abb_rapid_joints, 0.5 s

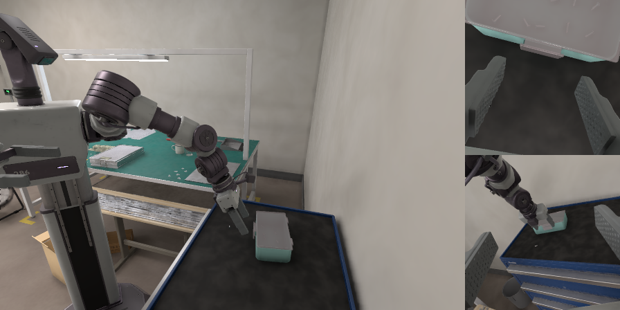R joints 60 29 -29 139 -58 -19 -70, 433 66 329, 32 94 -7, 94 -33 -12, 104. L joints 114 -2 120 104 37 -3 43, 509 531 70, 26 38 -89, 83 -56 0, 73. Torso joints 781. Camera 996 208 522, -81 46 -36, 48 88 2
T_ROB_R: MoveAbsJ [60.0,28.6,-29.3,139.5,-58.0,-18.5,-69.6], vmax, fine, tool0;
T_ROB_R: g_MoveTo 104.0;
T_ROB_L: MoveAbsJ [114.2,-2.1,120.5,104.2,36.8,-3.3,43.2], vmax, fine, tool0;
T_ROB_L: g_MoveTo 73.0;
Set_torso [781.1];

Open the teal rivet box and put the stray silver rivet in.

T_ROB_R: MoveAbsJ [60.0,28.7,-29.2,139.5,-58.0,-18.5,-69.6], vmax, fine, tool0;
T_ROB_L: MoveAbsJ [111.1,10.3,123.1,86.0,43.8,13.2,45.2], vmax, fine, tool0;
T_ROB_L: g_MoveTo 59.2;
